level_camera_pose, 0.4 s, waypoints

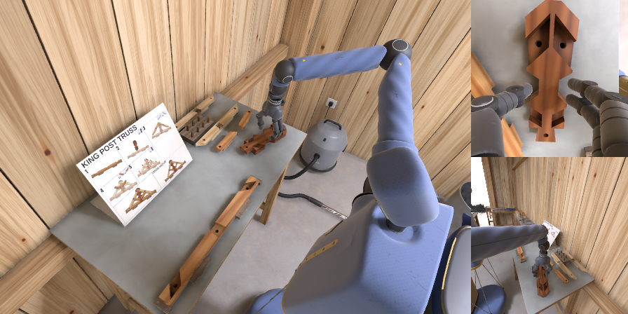R 254 954 1038, 0 100 0, 66 0 -75, 59, tips 0 -41 176, 15 40 178, -15 40 178. Base. Camera 1024, 7 74 66, 100 -10 0
R563738510500600500566500425059t500500500i500500500m500500500 B500500500

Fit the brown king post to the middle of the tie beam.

R562743509500600500566500425059m500501500
